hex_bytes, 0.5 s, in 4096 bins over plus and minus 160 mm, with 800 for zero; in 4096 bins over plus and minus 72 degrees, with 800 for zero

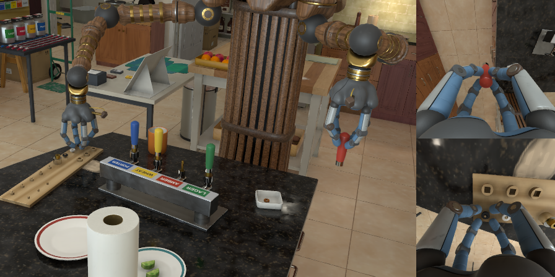R -462 828 1765, 0 100 0, -85 0 -53, 32, tips 0 -26 179, 25 -1 178, 0 26 179, -26 0 179. L 423 500 1213, 0 100 0, -92 0 -38, 23, tips 0 22 178, 21 1 179, 0 -20 178, -21 0 179. Base. Camera 860, 3 40 92, 100 -8 0

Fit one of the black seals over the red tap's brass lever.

7FB7FF8178057FF801E078008428057C680D8038007CD8048408007F8800800800800800800F67800800800800800800800800800800800800800800800
